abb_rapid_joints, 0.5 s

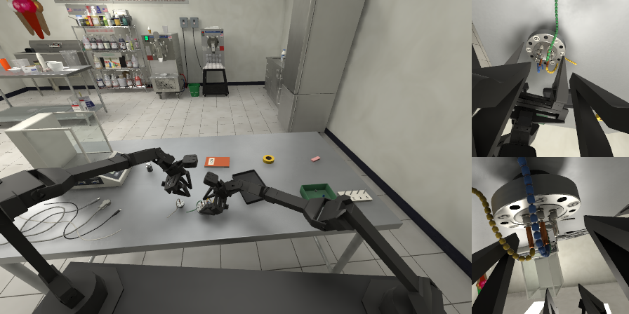R joints 55 54 47 45 39 -59, 392 162 48, 2 81 -59, -100 3 1, 66. L joints 27 5 103 26 60 -69, 398 210 121, 4 -45 -89, 100 8 1, 40. Camera -119 4 663, 81 3 -58, 4 -100 0
T_ROB_R: MoveAbsJ [55.0,54.0,47.4,44.8,39.3,-58.6], vmax, fine, tool0;
T_ROB_R: g_MoveTo 66.0;
T_ROB_L: MoveAbsJ [27.1,4.8,102.9,26.1,59.8,-69.4], vmax, fine, tool0;
T_ROB_L: g_MoveTo 40.0;

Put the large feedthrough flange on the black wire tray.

T_ROB_R: MoveAbsJ [55.4,59.6,38.5,43.8,40.6,-56.1], vmax, fine, tool0;
